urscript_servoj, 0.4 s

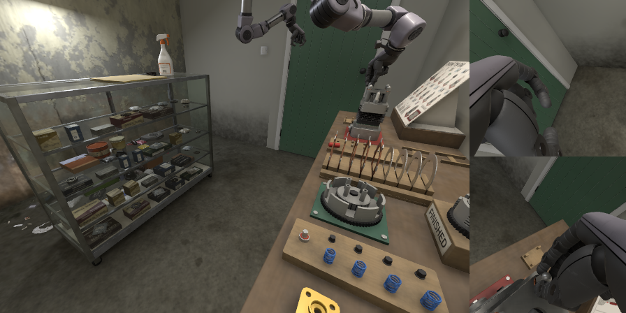R joints -2 25 95 58 -76 -66, 401 -321 1035, 0 0 -100, 43 90 0, 6, tips 14 36 124, 21 58 125, 5 56 125, -11 40 62, -27 38 56. L joints -5 14 126 10 -83 8, 430 315 1196, 0 0 -100, -100 0 0, 13, tips 15 -27 109, 23 -66 110, 5 -43 74, -11 -40 66, -27 -37 59. Torso joints 772. Base. Camera -475 -995 1143, 30 84 -46, 94 -33 1
servoj([-0.0408, 0.4353, 1.6535, 1.0205, -1.3187, -1.1513]) # right
rq_move(239) # right
set_thumb([0.014, 0.036, 0.124]) # right
set_index([0.021, 0.058, 0.125]) # right
set_middle([0.005, 0.056, 0.125]) # right
set_ring([-0.011, 0.040, 0.062]) # right
set_little([-0.027, 0.038, 0.056]) # right
servoj([-0.0943, 0.2453, 2.2006, 0.1814, -1.4501, 0.1483]) # left
rq_move(221) # left
set_thumb([0.015, -0.027, 0.109]) # left
set_index([0.023, -0.066, 0.110]) # left
set_middle([0.005, -0.043, 0.074]) # left
set_ring([-0.011, -0.040, 0.066]) # left
set_little([-0.027, -0.037, 0.059]) # left
set_torso([0.772])
set_base([0.000, 0.000, 0.0000])

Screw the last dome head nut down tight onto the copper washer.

servoj([-0.1956, 0.3447, 1.8035, 0.6446, -1.0250, -0.5299]) # right
rq_move(255) # right
set_thumb([0.017, 0.055, 0.116]) # right
set_index([0.020, 0.047, 0.121]) # right
set_middle([0.005, 0.046, 0.120]) # right
set_ring([-0.011, 0.041, 0.057]) # right
set_little([-0.027, 0.038, 0.053]) # right
rq_move(220) # left
set_thumb([0.015, -0.027, 0.108]) # left
set_ring([-0.012, -0.040, 0.065]) # left
set_little([-0.027, -0.038, 0.059]) # left
set_base([0.000, 0.000, 0.0001])
